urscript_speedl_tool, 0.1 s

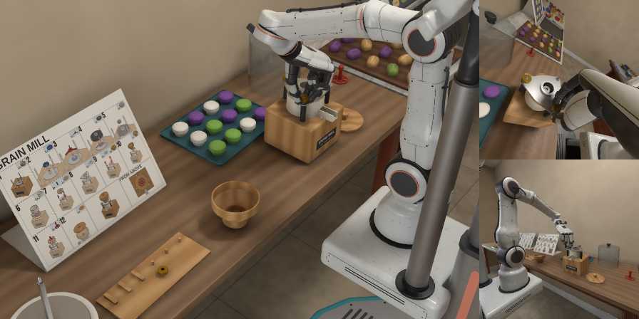R 190 1058 1583, 0 100 0, 82 0 57, 16, tips 21 48 176, 34 86 178, 8 85 177, -14 57 88, -30 57 79. Base. Camera 1275, 1 63 78, 100 -1 0

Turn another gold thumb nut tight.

speedl(in_tool([0.004, -0.004, 0.001, 0.02, 0.00, 1.79]), a=5)
rq_move(254)
set_thumb([0.000, 0.000, 0.000])
set_index([0.000, 0.000, 0.000])
set_middle([0.000, 0.000, 0.000])
set_ring([0.000, 0.005, -0.013])
set_little([-0.003, 0.006, -0.018])
set_base([0.000, 0.000, 0.00])
